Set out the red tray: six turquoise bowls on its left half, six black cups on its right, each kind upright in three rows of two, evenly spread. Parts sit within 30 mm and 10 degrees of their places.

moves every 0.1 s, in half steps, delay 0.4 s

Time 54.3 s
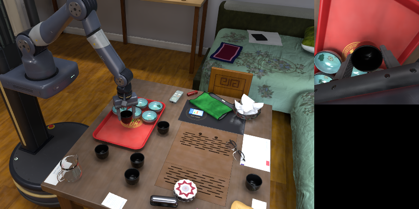C537 R461713509500600500406500465061e422581523

R499530498
R500536500
R500530500
R498522501
R497514499500500500515
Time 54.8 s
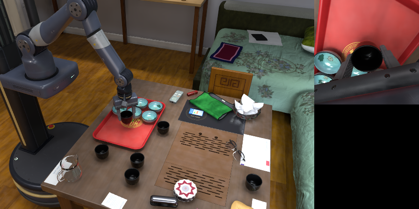C537 R461714509500600500406500465061e423582522

hold
hold
hold
hold
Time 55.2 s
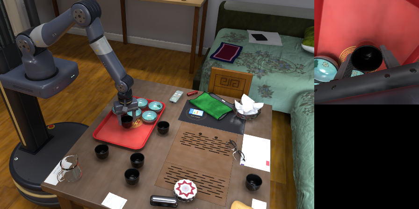C537 R461722509500600500406500465061e426587521

hold
R498468501
R504442500
R534444493
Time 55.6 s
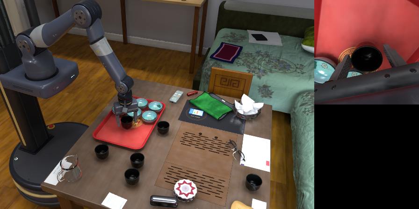C537 R461722508500600500406500465076e426588521

R564464486
R588482483
R596494480
R599500481
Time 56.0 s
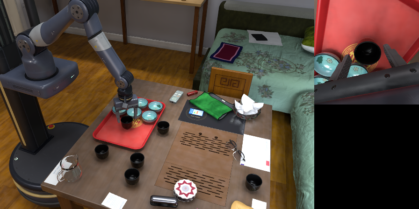C537 R462715508500600500406500465076e424583522

R599500481
R596500480
R592498481
R570498484
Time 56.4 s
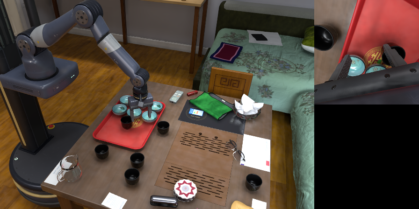C537 R482711505499600500406499465076e427588523

R546498490
R523498495
hold
hold
